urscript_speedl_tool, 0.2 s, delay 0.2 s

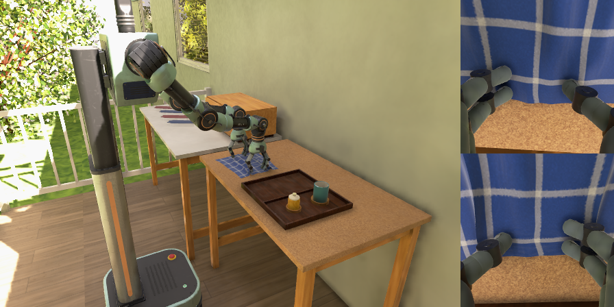R 125 660 1360, 0 100 0, 90 0 44, 51, tips 0 -35 145, 12 33 146, -12 33 146. L 36 660 1542, 1 100 0, -90 1 -44, 50, tips 0 34 145, 12 -34 147, -12 -33 147. Base. Camera 677, -1 39 92, 100 2 0

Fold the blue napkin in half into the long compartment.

speedl(in_tool([0.000, 0.002, 0.000, 0.00, 0.00, 0.00]), a=5) # right
rq_move(152) # right
set_thumb([0.000, 0.000, 0.000]) # right
set_index([0.000, 0.000, 0.000]) # right
set_middle([0.000, 0.000, 0.000]) # right
speedl(in_tool([0.000, 0.000, 0.000, 0.00, 0.00, 0.00]), a=5) # left
rq_move(153) # left
set_thumb([0.000, 0.000, 0.000]) # left
set_index([0.000, 0.000, 0.000]) # left
set_middle([0.000, 0.000, 0.000]) # left
set_base([0.000, 0.000, 0.00])
